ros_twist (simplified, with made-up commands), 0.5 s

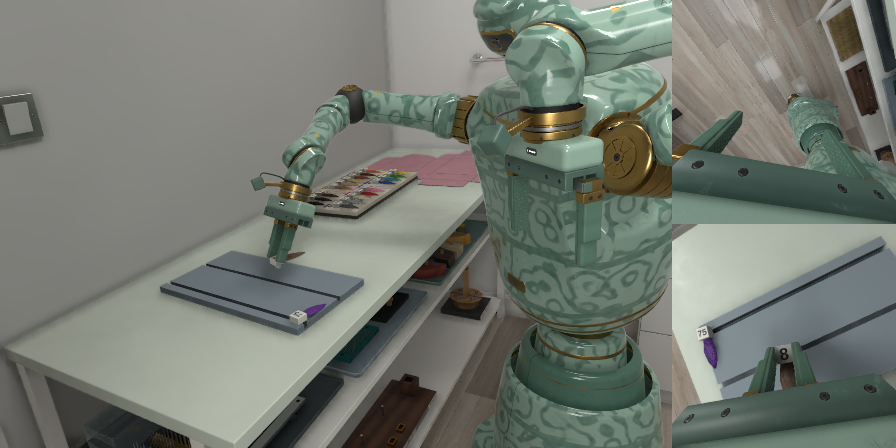R 612 -177 83, 43 22 -88, 45 -89 0, 22. L 337 334 251, -4 0 -100, 1 -100 0, 110. Base. Camera 704 827 490, -21 -92 -33, -96 25 -10

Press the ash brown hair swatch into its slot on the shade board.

right_twist: {linear: {x: -0.069, y: -0.269, z: 0.003}, angular: {x: 0.01, y: -0.01, z: -0.52}}
right_gripper: {position: 0.000}
left_twist: {linear: {x: 0.000, y: 0.000, z: 0.000}, angular: {x: 0.00, y: 0.00, z: 0.00}}
left_gripper: {position: 0.110}
cmd_vel: {linear: {x: 0.000, y: 0.000}, angular: {z: 0.000}}
